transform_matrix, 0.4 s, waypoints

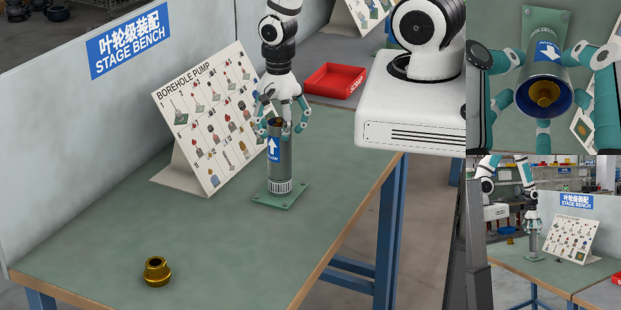R 387 -97 192, 0 0 -100, 52 -85 0, 70, tips 0 -43 146, 40 -13 147, 26 35 147, -25 35 147, -41 -14 146. Base. Camera 14 1334 951, 28 -82 -49, -95 -30 -5
matrix: 0.855 0.519 0.000 0.387 0.519 -0.855 0.000 -0.097 0.000 0.000 -1.000 0.192; gripper: 0.070; thumb: 0.000 -0.043 0.146; index: 0.040 -0.013 0.147; middle: 0.026 0.035 0.147; ring: -0.025 0.035 0.147; little: -0.041 -0.014 0.146
base: 0.000 0.000 0.000

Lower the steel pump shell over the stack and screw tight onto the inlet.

matrix: 0.164 0.986 0.008 0.387 0.986 -0.164 0.002 -0.097 0.003 0.008 -1.000 0.192; gripper: 0.071; index: 0.041 -0.013 0.147; ring: -0.026 0.036 0.147
